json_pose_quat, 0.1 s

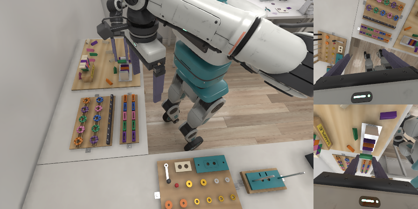R 375 -269 972, 23 50 -83, -91 42 0, 49. L 423 123 1168, 0 0 -100, 0 -100 0, 128. Base. Camera 569 419 1532, -30 -47 -83, -86 52 2
{"right": {"position": [0.375, -0.269, 0.972], "rotation": [0.242, -0.517, 0.806, 0.157], "gripper": 0.049}, "left": {"position": [0.423, 0.123, 1.168], "rotation": [0.000, -1.000, 0.000, -0.001], "gripper": 0.128}, "base": [0.000, 0.000, 0.000]}

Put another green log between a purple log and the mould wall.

{"right": {"position": [0.380, -0.247, 0.947], "rotation": [0.270, -0.507, 0.800, 0.171], "gripper": 0.045}}
